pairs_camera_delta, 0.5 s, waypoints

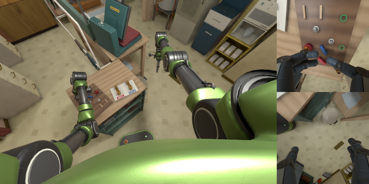R 164 -256 961, -1 35 94, -3 -94 35, 126, tips 0 -75 146, 12 74 147, -12 74 147. L -429 24 886, 1 32 95, -71 67 -22, 18, tips 0 17 127, 12 -18 129, -12 -18 129. Base. Camera 919, 0 -44 -90

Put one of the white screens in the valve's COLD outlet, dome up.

R: position x=+0 y=+0 z=+0 | L: position x=-9 y=+37 z=+7 rotation rx=-4.5 ry=+4.5 rz=+6.2 grip=+4 thumb thumb_x=+0 thumb_y=+3 thumb_z=+2 index index_x=+0 index_y=-1 index_z=+2 middle middle_x=+0 middle_y=-1 middle_z=+2 | base forward=+0 left=+0 turn_left=+0.0
